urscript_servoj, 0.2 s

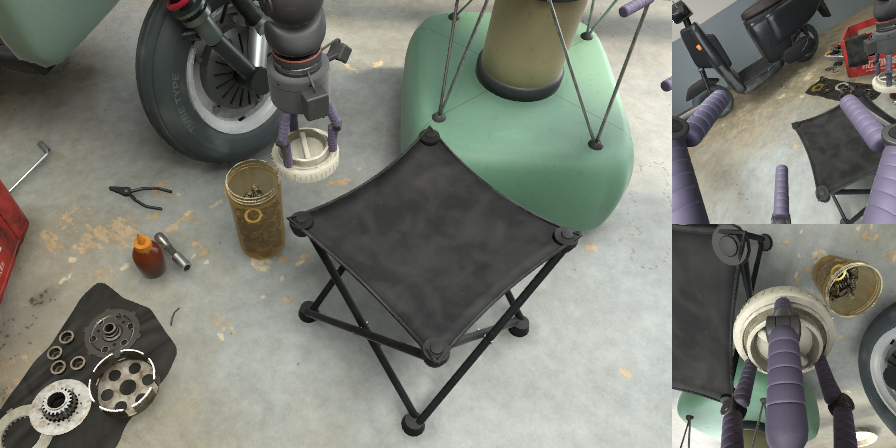R joints 43 56 31 77 97 -13 -142, 384 -394 347, 2 2 -100, 0 -100 -2, 69. L joints 33 56 43 96 101 72 -27, 415 24 575, 59 -80 -7, -80 -60 2, 102. Torso joints 25. Camera 1007 -299 970, -61 -5 -79, -8 100 0
servoj([0.7480, 0.9767, 0.5466, 1.3454, 1.6906, -0.2232, -2.4747]) # right
rq_move(82) # right
servoj([0.5684, 0.9847, 0.7430, 1.6709, 1.7709, 1.2635, -0.4637]) # left
rq_move(0) # left
set_torso([0.025])

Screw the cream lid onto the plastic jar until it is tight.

servoj([0.8754, 1.0214, 0.4511, 1.3526, 1.7573, -0.2101, -2.5300]) # right
rq_move(117) # right
servoj([0.5692, 0.9874, 0.7426, 1.6685, 1.7706, 1.2631, -0.4636]) # left
